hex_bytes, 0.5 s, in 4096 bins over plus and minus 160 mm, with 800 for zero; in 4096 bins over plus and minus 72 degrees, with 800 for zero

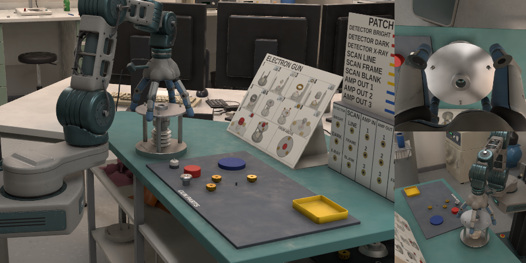R -101 487 1842, 0 100 0, 33 0 94, 160, tips 0 -93 157, 93 0 157, 0 94 157, -94 0 158. Base. Camera 625, 0 29 96, 100 -2 0

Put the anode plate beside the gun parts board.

80080080080080080025880094B83961080084380060C8429DB80084C800800800
